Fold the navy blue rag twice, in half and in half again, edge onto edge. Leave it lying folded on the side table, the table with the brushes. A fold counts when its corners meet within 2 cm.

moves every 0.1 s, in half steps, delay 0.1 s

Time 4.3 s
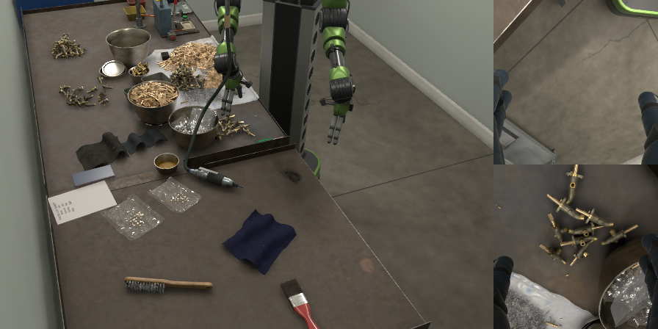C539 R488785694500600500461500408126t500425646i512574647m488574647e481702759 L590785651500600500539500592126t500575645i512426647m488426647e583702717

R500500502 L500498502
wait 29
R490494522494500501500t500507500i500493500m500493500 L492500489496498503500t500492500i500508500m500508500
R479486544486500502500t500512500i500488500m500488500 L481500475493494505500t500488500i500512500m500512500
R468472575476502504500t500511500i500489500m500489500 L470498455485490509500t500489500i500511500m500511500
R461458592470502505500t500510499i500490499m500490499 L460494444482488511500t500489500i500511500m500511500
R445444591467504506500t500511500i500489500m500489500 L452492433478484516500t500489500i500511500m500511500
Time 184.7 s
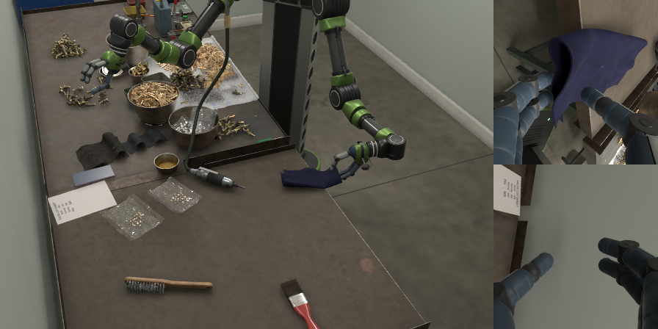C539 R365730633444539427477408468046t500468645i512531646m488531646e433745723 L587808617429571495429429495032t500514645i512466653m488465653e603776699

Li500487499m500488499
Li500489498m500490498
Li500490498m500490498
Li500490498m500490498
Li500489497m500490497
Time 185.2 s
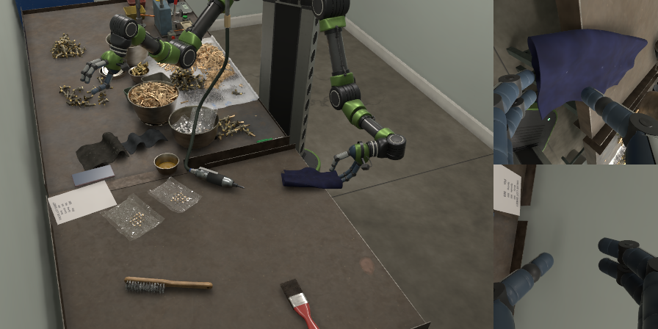C539 R365730633444539427477408468046t500468645i512531646m488531646e433745723 L587808617429571495429429495049t500514645i512448651m488449651e603776699

Li500490497m500490497
Li500490497m500490497
Lm500491497
hold
Li500498499m500497499
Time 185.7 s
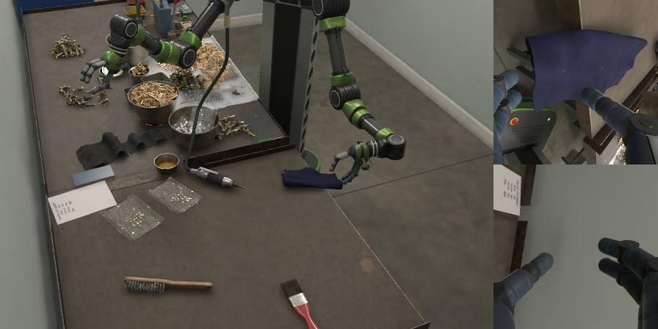C539 R365730633444539427477408468046t500468645i512531646m488531646e433745723 L587808617429571495429429495063t500514645i512434647m488434647e603776699

hold
hold
hold
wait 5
L498490500499500494500t500525500i500508500m500508500
L498478498500500486500i500512500m500512500
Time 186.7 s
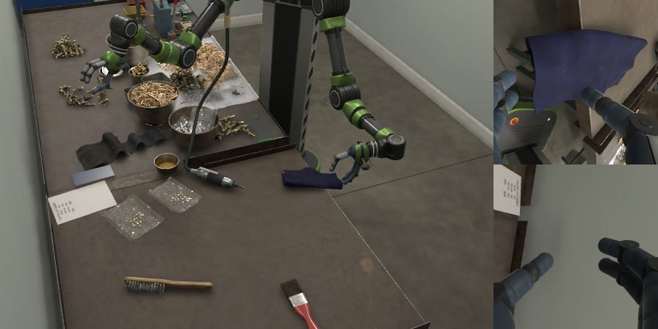C539 R365730633444539427477408468046t500468645i512531646m488531646e433745723 L587808617429571495429429495065t500514645i512433647m488432647e603776699

L495466497502502475500i500511500m500511500
L493458495502502467500i500511500m500511500
L484460493501502461500i500512500m500512500
L474468490501502459500i500511500m500511500
L462480490501504459500i500511500m500512500
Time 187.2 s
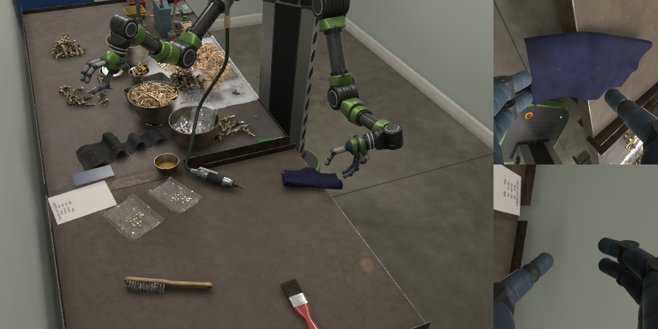C539 R365730633444539427477408468046t500468645i512531646m488531646e433745723 L586802616444583497417444495072t500539645i512450647m488450647e600776699

L453490488503504459500t500497500i500501500m500501500
L449494489501504457500t500491499i500504500m500504500
L445496487501504457500t500499500i500501500m500501500
L441498488501504457500t500495499i500508499m500508499
L435502487501502459500t500505501i500503500m500504500
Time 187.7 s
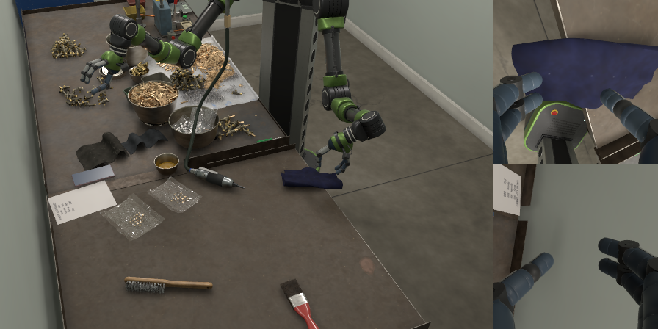C539 R365730633444539427477408468046t500468645i512531646m488531646e433745723 L577800613473596499404473497058t500534645i512459647m488458647e592776696

L421512487500502465500i500502500m500502500
L408520488500502476500
L413522491499502484500
L432518494500502488500
L461510497
